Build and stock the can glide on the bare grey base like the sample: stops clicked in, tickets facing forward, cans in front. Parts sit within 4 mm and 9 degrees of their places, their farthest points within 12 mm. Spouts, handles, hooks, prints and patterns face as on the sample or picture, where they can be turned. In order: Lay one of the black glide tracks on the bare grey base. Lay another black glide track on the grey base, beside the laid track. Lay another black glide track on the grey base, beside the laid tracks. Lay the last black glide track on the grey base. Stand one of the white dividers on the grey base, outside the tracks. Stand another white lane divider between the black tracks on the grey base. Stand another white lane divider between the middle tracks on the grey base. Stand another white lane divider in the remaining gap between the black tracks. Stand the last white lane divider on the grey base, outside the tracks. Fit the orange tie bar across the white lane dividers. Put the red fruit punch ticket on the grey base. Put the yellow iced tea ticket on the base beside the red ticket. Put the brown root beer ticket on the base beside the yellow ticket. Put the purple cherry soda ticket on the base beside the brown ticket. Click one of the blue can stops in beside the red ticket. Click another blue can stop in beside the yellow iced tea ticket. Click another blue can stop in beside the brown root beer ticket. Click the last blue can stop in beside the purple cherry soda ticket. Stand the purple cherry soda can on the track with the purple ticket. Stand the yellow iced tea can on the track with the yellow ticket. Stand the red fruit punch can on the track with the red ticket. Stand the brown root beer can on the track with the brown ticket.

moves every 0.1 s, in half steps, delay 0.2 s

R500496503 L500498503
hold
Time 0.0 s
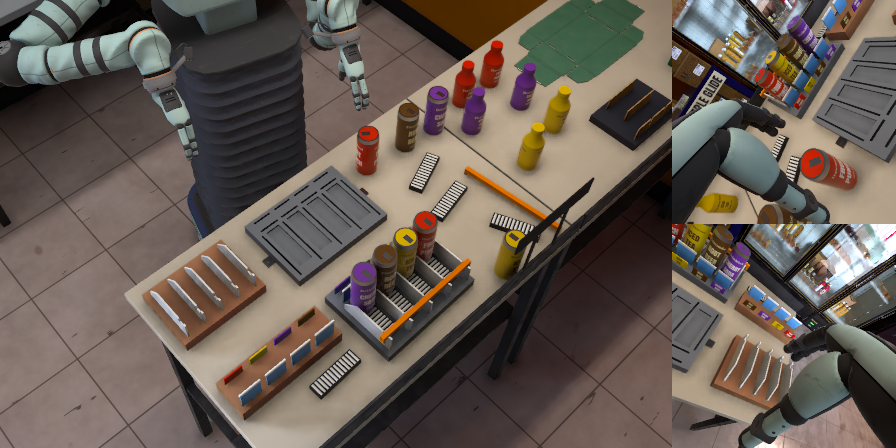C555 R423799515500600500542500409081t513490603i518589604m503590605e340770541 L510816563500600500458500591080t513510603i520411604m505411605e496830628

Li501500500
Lm501500500
Li502500500m502500500
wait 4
R502498501 L503498502i500501500
R496500495 L514504498500496500500t500494501i500509501m500506500e529500505
R489504481 L532514492500490500500t500489501i500514501m500512500e561498512
R479510461 L553530483502482501500t500488501i500514501m500512500e597490522
R473518444 L572542475503476502500t500488500i500510500m500512500e606482523
R467520432 L582548472503474502500t500496500i500504500m500505500e583480521
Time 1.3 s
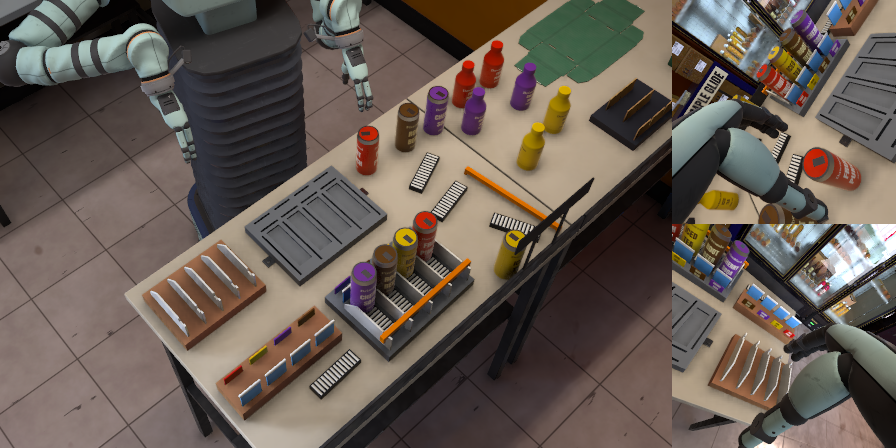C555 R422800514500600500542500409081t513490603i518589604m503590605e339770542 L512817562500600500456500590079t513507604i520417605m505414605e503830629

R462522428 L584554473503472502500t500495500i500502500m500505500e556484515
R461520432 L581558474500470503500m500501500
R465518440 L578562474500470503500t500492500i500503500m500503500
R476514456 L574568476502472501500t500501500i500499500m500501500
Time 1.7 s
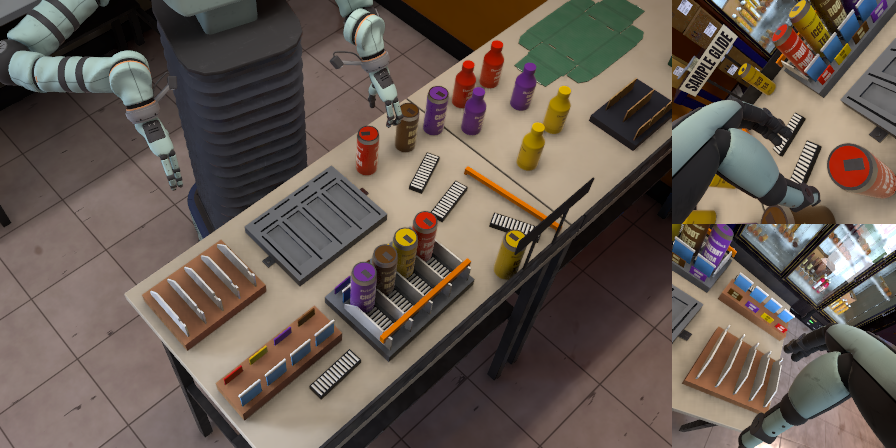C555 R415805498500600501542501409081t513490603i518589604m503590605e336774545 L530829555497600504439495579055t513495605i520429606m505426605e521826633

R485506473 L568574477502472501500t500496500i500502500m500504500
R493500490 L560580481500472503500t500501500i500499500m500501500
L549584485500472503500
L535576491502476501500e505494486
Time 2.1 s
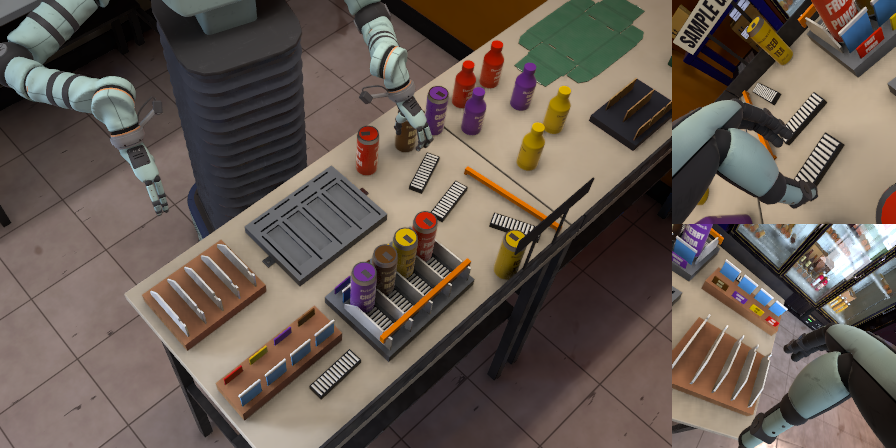C555 R409809487500600501542501409081t513490603i518589604m503590605e336776546 L546845549494600505423492563050t513492605i520429606m505429605e527823633

L519564495500482500500e501496488
L508548499499488502500e496498492
L502530501499492502500e496500495
L499514502
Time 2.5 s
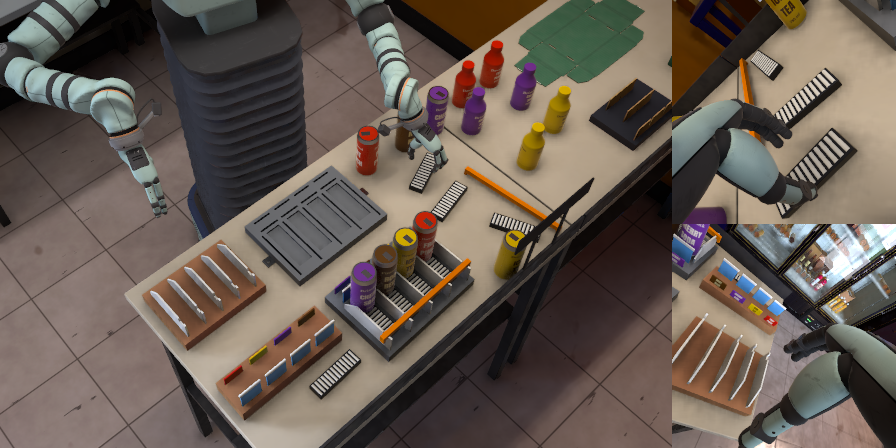C555 R409809487500600500542500409081t513490603i518589604m503590605e336776546 L554862546491599505413490548049t513491605i520429606m505430605e527822630

hold
L500498503
hold
hold
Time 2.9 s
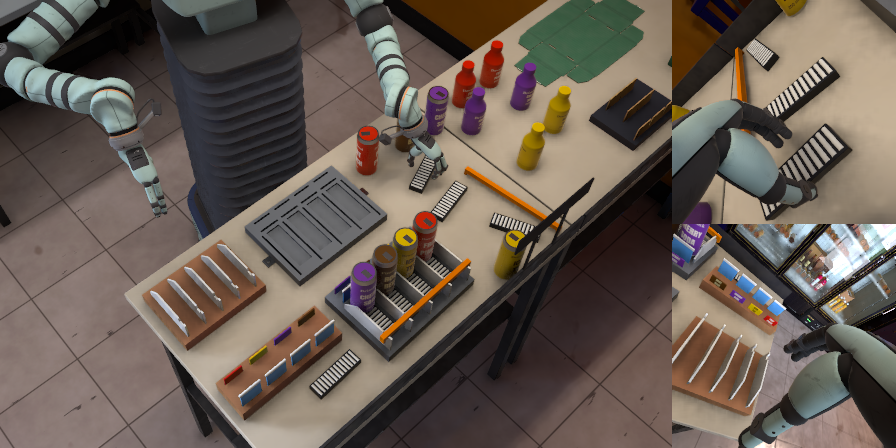C555 R409809487500600500542500409081t513490603i518589604m503590605e336776546 L555866546490599505411489545049t513492605i520429606m505430605e527822629

hold
R500494503 L500496503
R502494504 L499494504
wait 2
R500496503
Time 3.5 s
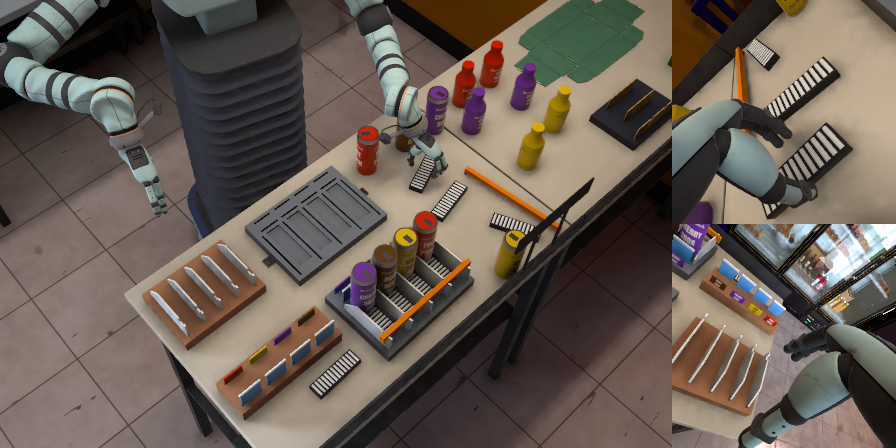C555 R409808487500600500542500409081t513490603i518589604m503590605e336775546 L555866546491599505411489545049t513492605i520429606m505430605e527822629

hold
L502504501
L502516501500498500500
L502524501
L499526502
L500520503
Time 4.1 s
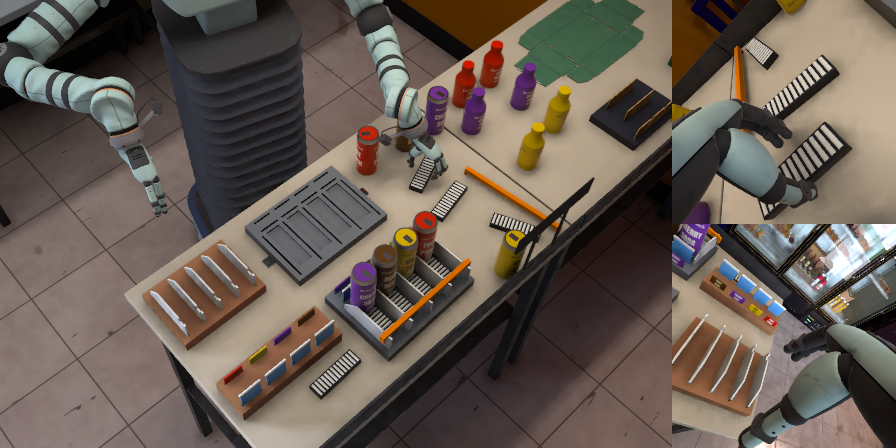C555 R409808487500600500542500409081t513490603i518589604m503590605e336775546 L555868546491599505411489544049t513492605i520429606m505429605e527822629

L500508503
hold
hold
Lt500496500i500504500m500505500
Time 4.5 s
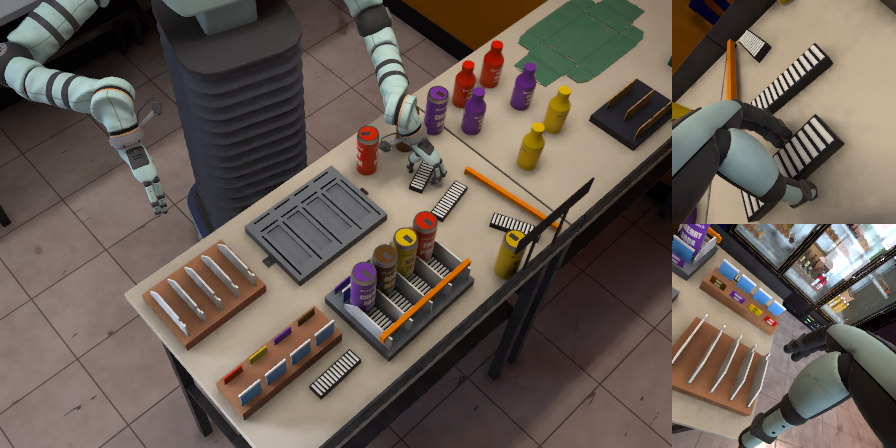C555 R409808487500600500542500409081t513490603i518589604m503590605e336775546 L555873546490599505411489544049t513492605i520429606m505429605e526822629

hold
Lt500496500i500504500m500505500
Lt500496500i500505500m500505500
Lt500496500i500505500m500505500
Lt500496500i500506500m500505500
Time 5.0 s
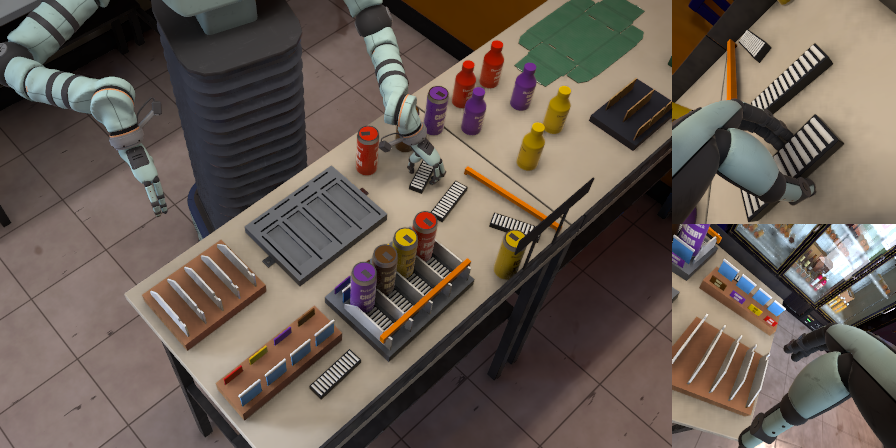C555 R409808487500600500542500409081t513490603i518589604m503590605e336775546 L555873546490599505411489544042t513488605i520433606m505434605e526822629

Lt500496500i500506500m500505500
Lt499500500i500506500m500501500
Lt500497499i500502499m500501499
Lt500491499i500503499m500503499
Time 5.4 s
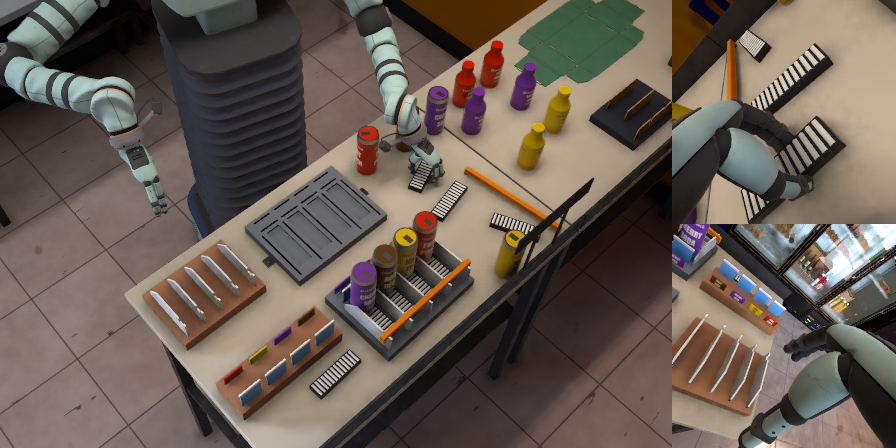C555 R409808487500600500542500409081t513490603i518589604m503590605e336775546 L555873546490599505411489544034t513485605i520439606m505439606e526822629

Lt501485497i499504498m500506498
Lt501485497i499506499m500507498
Li499508499m500508498
hold
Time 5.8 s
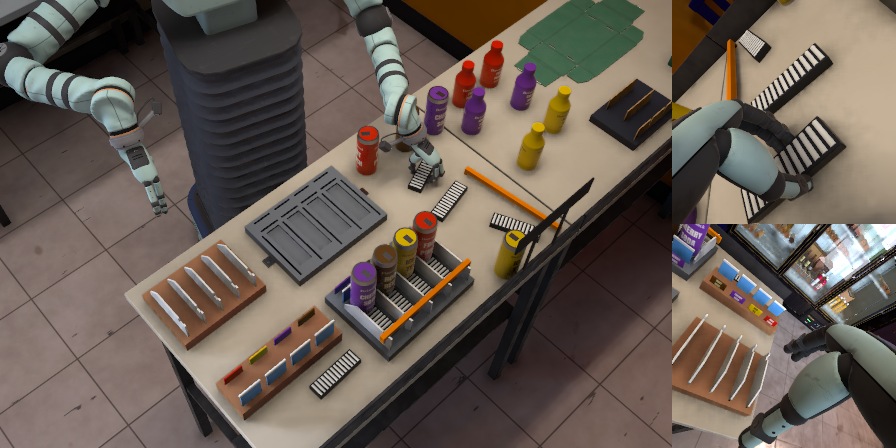C555 R409808487500600500542500409081t513490603i518589604m503590605e336775546 L555873546490599505411489544032t513484605i520440605m505439605e526822629

hold
Lt501486497
hold
L499492502500504500500
L499480502500510500500
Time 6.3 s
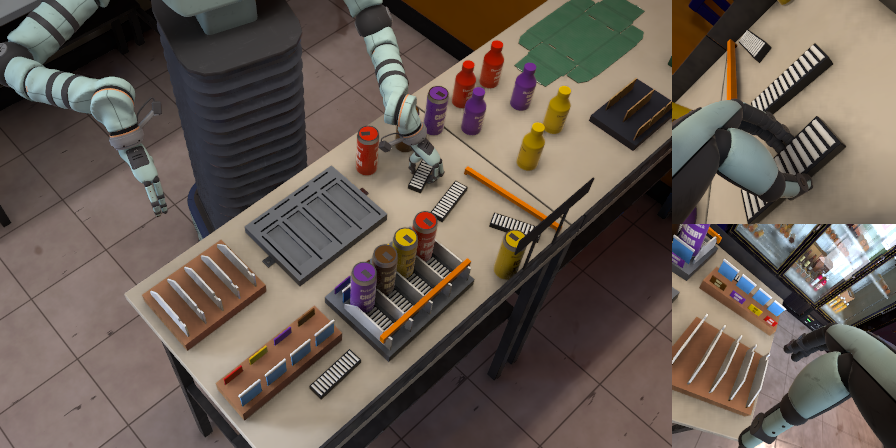C555 R409808487500600500542500409081t513490603i518589604m503590605e336775546 L555873546490599505411489544031t513484604i520440606m506440605e526822629

L494472501500520500500
L487466497500528500500
L481468495500534500500
L476472492500536500500
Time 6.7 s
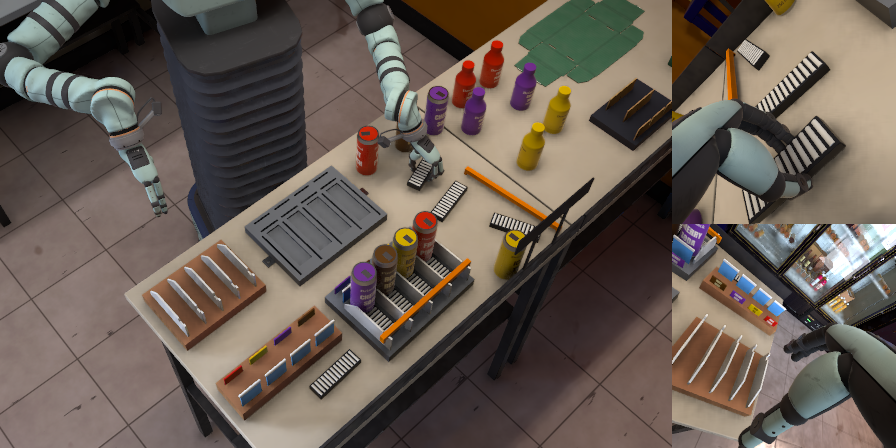C555 R409808487500600500542500409081t513490603i518589604m503590605e336775546 L554870546491599505414489549031t513484604i520440606m506440605e528822630

L472476491500536500500
L467482490499536502500e520488503
L466484489499536502500
L466486489500536500500
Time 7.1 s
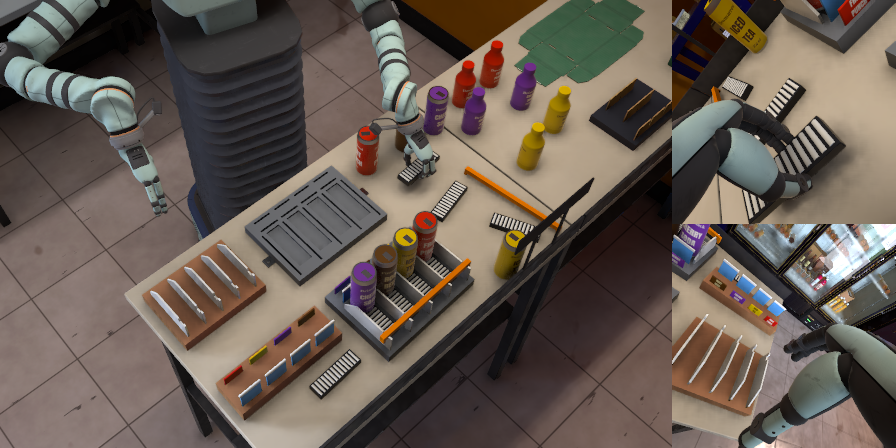C555 R409808487500600500542500409081t513490603i518589604m503590605e336775546 L549864544494599508432490572031t513484604i520440606m506440605e531821632

L466488489500536500500
L466490489499536502500
L464492488500536503500
L464492488502536501500
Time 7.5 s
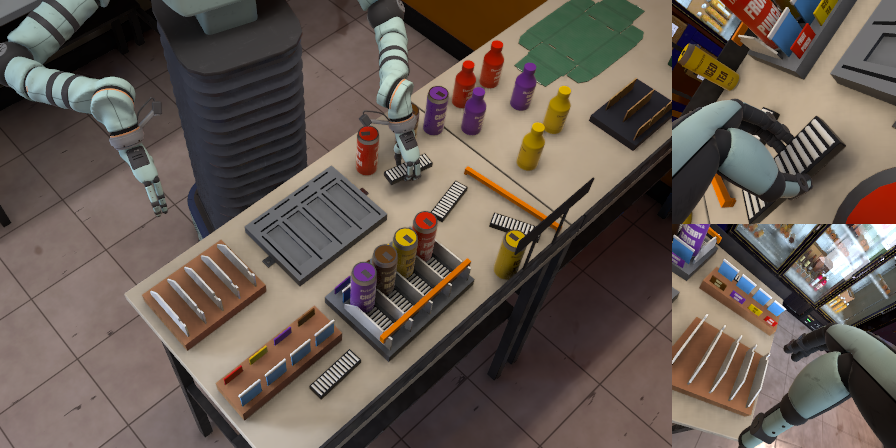C555 R409808487500600500542500409081t513490603i518589604m503590605e336775546 L541861541496600509454490588031t513484604i520440606m506440605e534818632

L466492489500536500500
L466492489499536502500
L465494490499536502500
L465494490500536500500
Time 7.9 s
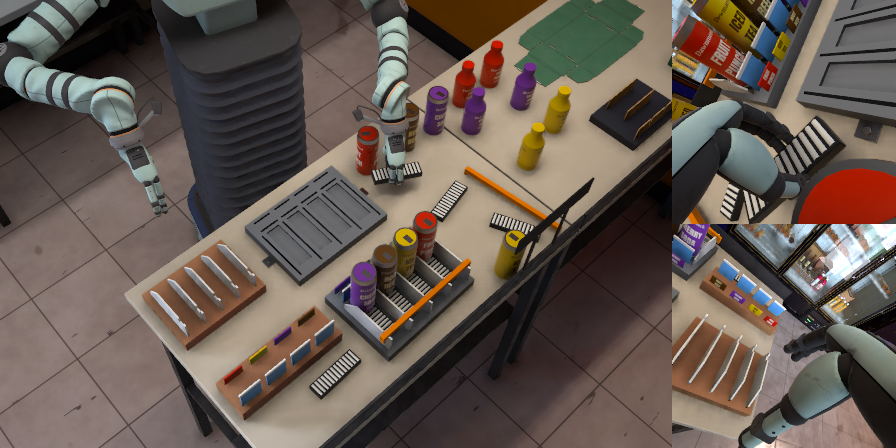C555 R409808487500600500542500409081t513490603i518589604m503590605e336775546 L534860538498599510477490597031t513484604i520440606m506440605e536816630

L464494488500536500500
L464492488500536500500
L466492489500536500500
L463494489500536503500
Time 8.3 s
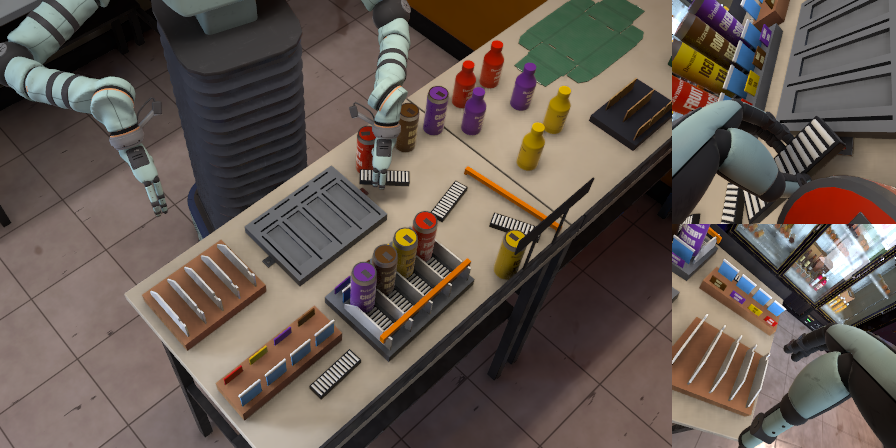C555 R409808487500600500542500409081t513490603i518589604m503590605e336775546 L525860535501599510509490599031t513484604i520440606m506440605e537814626

L465494490500536503500t502486497
L466492489500536500500
L466496489500536500500
L466498489500536500500
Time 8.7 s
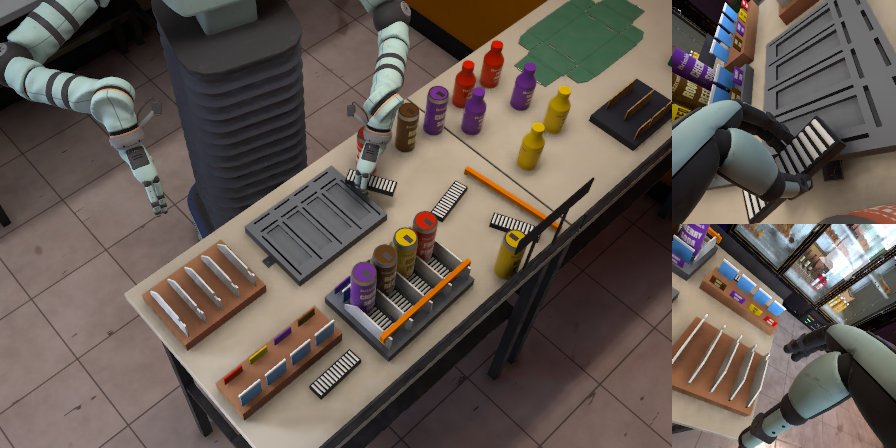C555 R409808487500600500542500409081t513490603i518589604m503590605e336775546 L517859532503599510536490593031t513484604i520440606m506440605e537812621

L466502489500536500500
L467510490500536500500
L475516493500532500500
L486520499499524502500
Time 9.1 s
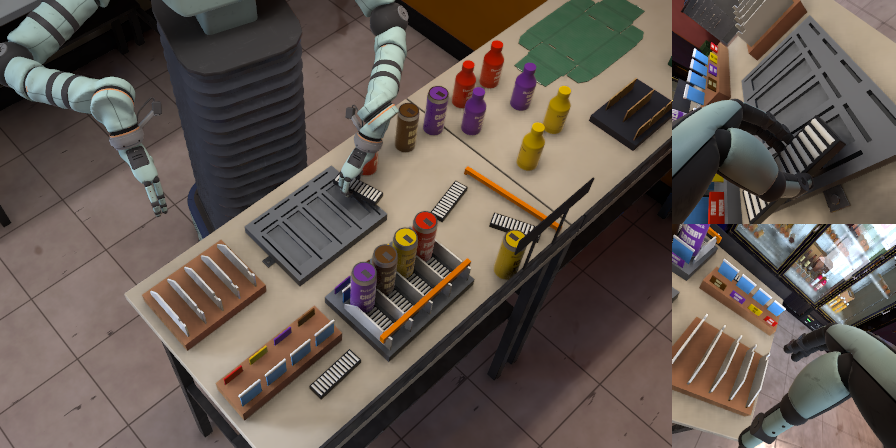C555 R409808487500600500542500409081t513490603i518589604m503590605e336775546 L510859529506599509560489579031t514484604i520440606m506440605e534810614

L496516502499516502500
L499506502500508500500
hold
hold
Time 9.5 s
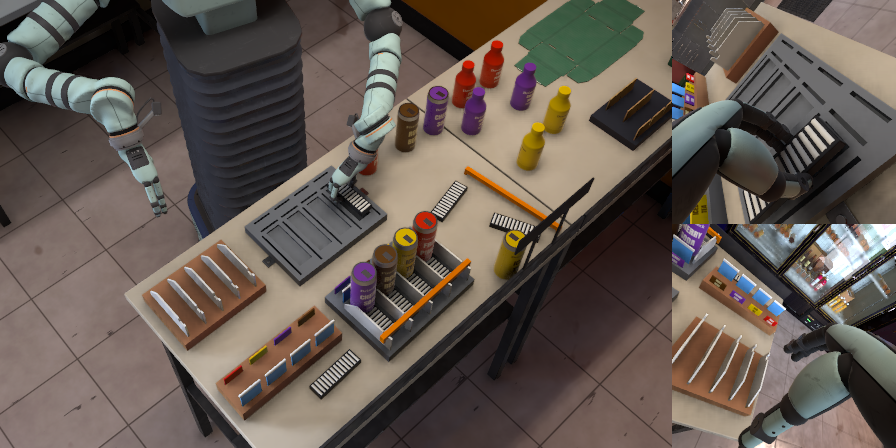C555 R409808487500600500542500409081t513490603i518589604m503590605e336775546 L506864528507599507575490566031t514484604i520440606m506440605e530809610

hold
L499500502496502499500
L497504500492504501500
L497504500
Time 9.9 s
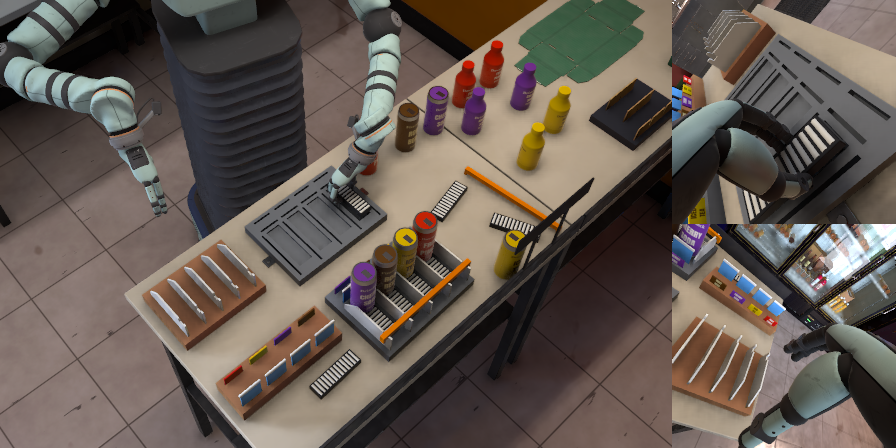C555 R409808487500600500542500409081t513490603i518589604m503590605e336775546 L506864527508599507575490565031t514484604i520440606m506440605e530809609

L499504502
L500504503498500499500
L500504503
L500504503
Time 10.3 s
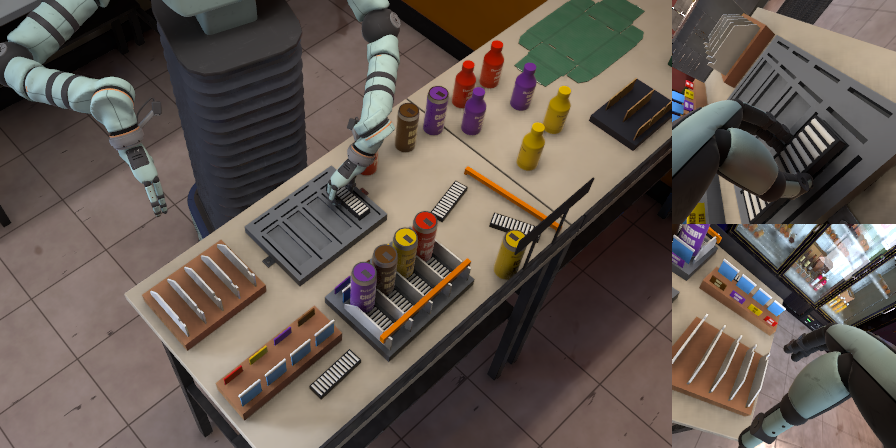C555 R409808487500600500542500409081t513490603i518589604m503590605e336775546 L505866527507600503576492564031t514484604i520440606m506440605e529810610

L500504503
hold
hold
hold
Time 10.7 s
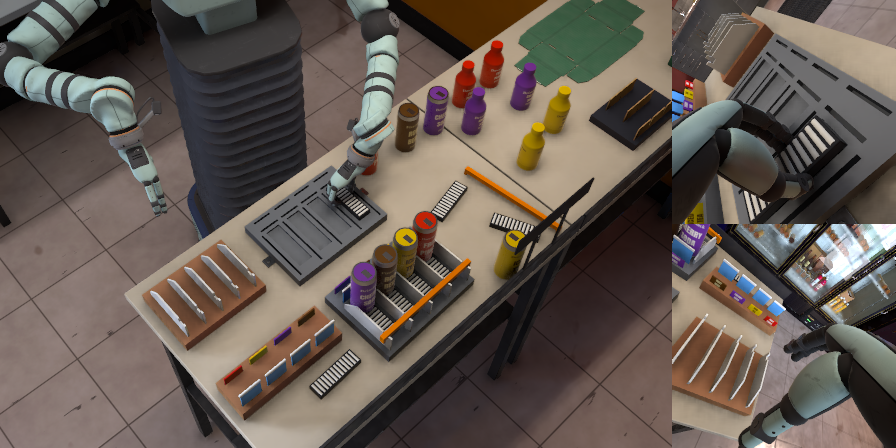C555 R409808487500600500542500409081t513490603i518589604m503590605e336775546 L505867527508600503576492564031t514484604i520441606m506440605e529810610

L502498501500500500500
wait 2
Lt500486497
L500496503
hold
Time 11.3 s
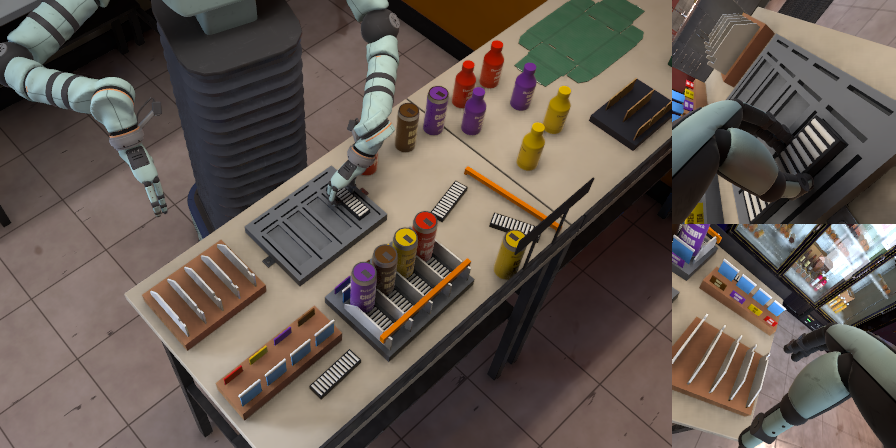C555 R409808487500600500542500409081t513490603i518589604m503590605e336775546 L505867527507600503576493564031t514484604i520441606m506441605e529810610

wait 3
Lt500492499i500504499m500504499
Lt500499500i500501500m500501500
Lt500501500i500499500m500499500
Lt500501500i500498500m500498500
Lt500501500i500497500m500498500
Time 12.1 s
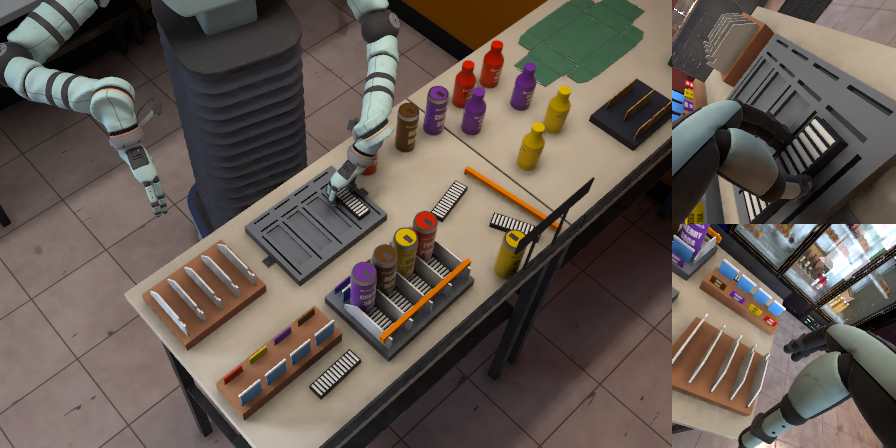C555 R409808487500600500542500409081t513490603i518589604m503590605e336775546 L505866527507600503576493564033t514486605i520440606m506440606e529810610

Lt500502500i500497500m500497500
L500498503t500506500i500491500m500493500
Lt500504500
Lt499502500
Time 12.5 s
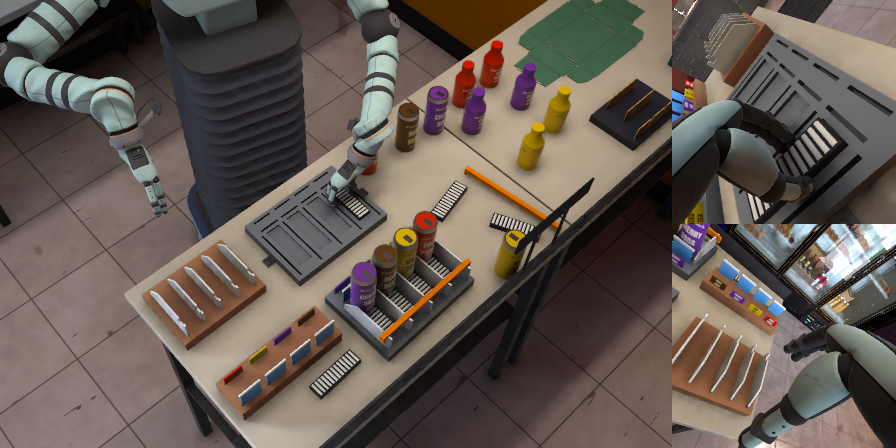C555 R409808487500600500542500409081t513490603i518589604m503590605e336775546 L505866527507600503576493564038t513488605i520437606m506437606e529810610

Li500499500
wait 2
R500482503 L500484503i500499499
R500468503 L502466504
R502462504 L502438504
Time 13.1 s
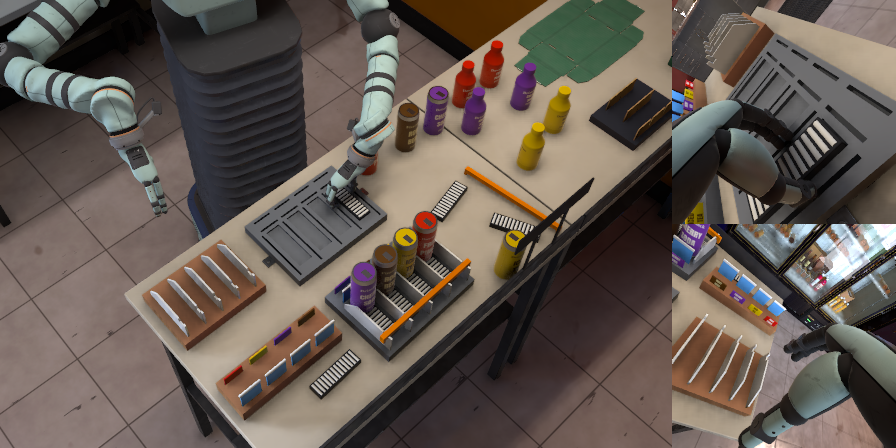C555 R409808487500600500542500409081t513490603i518589604m503590605e336775546 L505867527507600503576493564046t513491605i520432606m506432606e529810610

R502464504 L502410504500500503500
R502476504 L502396504499500504500
L500392503499500504500
L500390503499500504500i500501501
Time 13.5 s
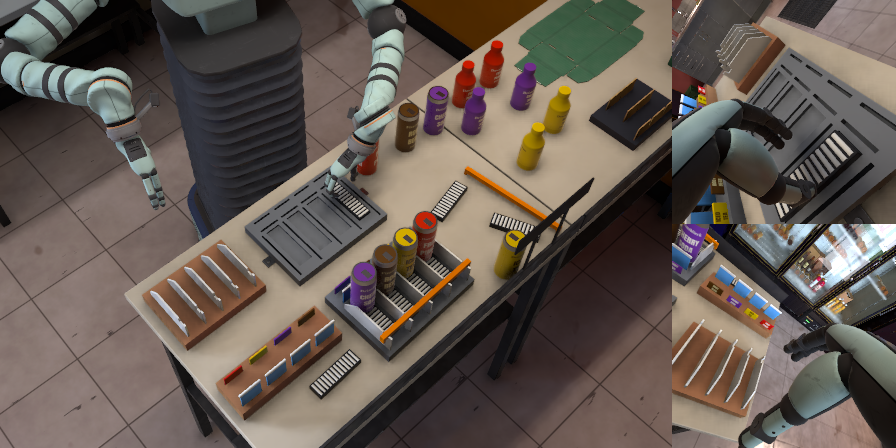C555 R409801487500600500542500409081t513490603i518589604m503590605e336771545 L505854527507600503576493564046t513491605i520431605m506432606e534807611

L502388501499500504500
L502390501498500506500
L500392503
R500496503 L500394503499502504500
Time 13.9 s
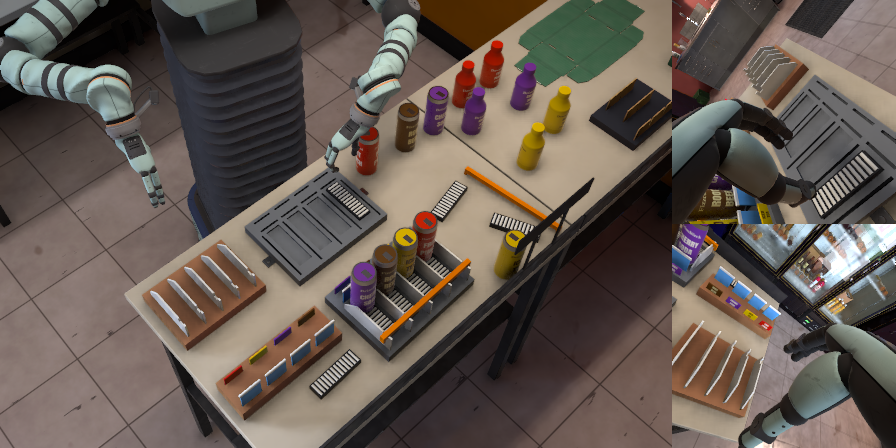C555 R409801487500600500542500409081t513490603i518589604m503590605e336771545 L505830527504600501576496564046t513491605i520431605m506432606e541798609

L500400503499502504500
L500424503499500504500e508464483
L502450501e503480490
L500474503
